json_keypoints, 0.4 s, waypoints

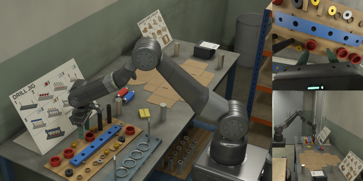R 675 165 66, 0 0 -100, -26 97 0, 60. Base. Camera -214 1256 1147, 42 -74 -53, -87 -49 0
{"arm": {"points": [674.7, 164.7, 186.4, 685.0, 126.5, 66.3, 664.4, 203.7, 66.5]}, "base": [0.0, 0.0, 0.000]}

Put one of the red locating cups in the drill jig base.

{"arm": {"points": [671.1, 153.4, 193.9, 663.4, 114.4, 73.9, 678.6, 192.9, 74.0]}, "base": [0.1, 0.1, 0.000]}
